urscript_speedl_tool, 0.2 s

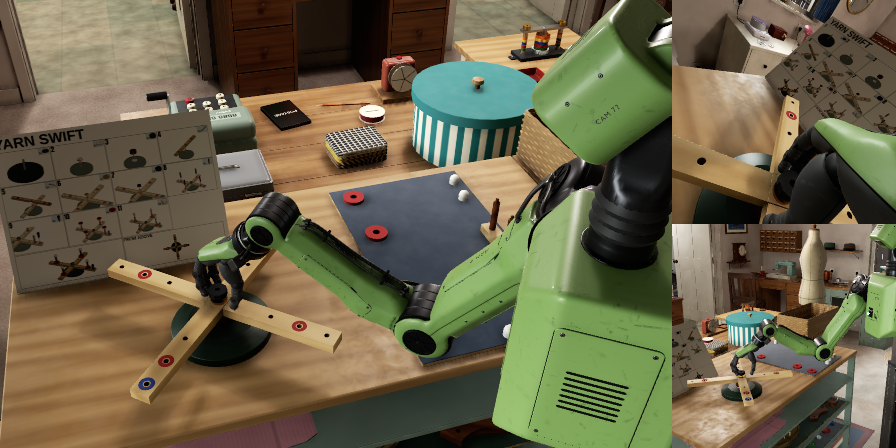R -196 847 913, -5 100 -5, -81 -1 58, 50, tips 15 17 124, 21 78 126, 4 84 126, -12 79 121. Base. Camera 947, 0 60 80, 100 -1 0

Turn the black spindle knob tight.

speedl(in_tool([-0.110, -0.011, -0.005, -0.04, 0.02, 0.33]), a=5)
rq_move(133)
set_thumb([0.000, 0.000, 0.000])
set_index([0.000, 0.000, 0.000])
set_middle([-0.001, -0.007, -0.001])
set_ring([-0.001, -0.012, -0.002])
set_base([0.000, 0.000, -0.01])
